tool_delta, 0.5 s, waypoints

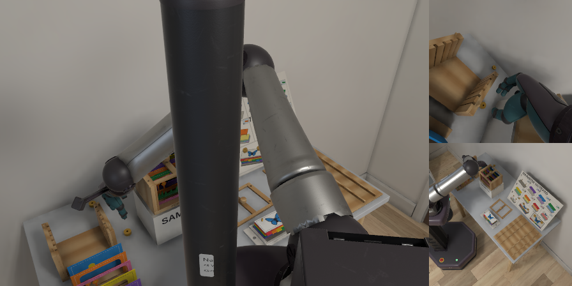R -269 705 697, 11 99 9, -62 0 78, 36, tips 15 21 124, 23 71 126, 6 72 125, -10 40 66, -21 39 60. Base. Camera 811, -1 57 82, 100 1 0

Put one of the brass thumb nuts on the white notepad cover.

R505499589500500500501t500500500i500500500m500500500r500500500l500500500 B500500500
